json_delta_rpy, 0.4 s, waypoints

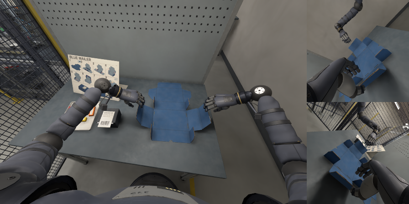R 515 -302 156, 20 17 -96, -5 98 17, 40, tips 15 19 125, 21 74 126, 4 74 126, -13 75 122, -28 77 109. L 514 136 154, 21 -17 -96, 3 99 -17, 40, tips 15 -19 124, 21 -74 125, 4 -74 125, -12 -75 121, -28 -77 110. Base. Head 4 51. Camera 126 6 679, 63 5 -78, 8 -100 0

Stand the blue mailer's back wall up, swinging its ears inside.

{"right": {"position": {"x": -0.7, "y": 44.1, "z": -6.1}, "rotation": {"roll": -2.0, "pitch": 3.8, "yaw": -8.4}, "thumb": {"thumb_x": 0.1, "thumb_y": -0.3, "thumb_z": 0.0}, "index": {"index_x": 0.0, "index_y": 0.2, "index_z": 0.2}, "middle": {"middle_x": 0.2, "middle_y": 0.0, "middle_z": -0.1}, "ring": {"ring_x": 0.2, "ring_y": 0.5, "ring_z": -0.7}, "little": {"little_x": -0.4, "little_y": -0.7, "little_z": 0.1}}, "left": {"position": {"x": 30.0, "y": -23.4, "z": -3.7}, "grip": 0.32, "thumb": {"thumb_x": 0.0, "thumb_y": -5.0, "thumb_z": 0.0}, "index": {"index_x": 0.0, "index_y": 3.5, "index_z": 0.0}, "middle": {"middle_x": 0.0, "middle_y": 3.4, "middle_z": 0.0}, "ring": {"ring_x": 0.0, "ring_y": 5.0, "ring_z": 0.0}, "little": {"little_x": 0.0, "little_y": 4.0, "little_z": 0.0}}}
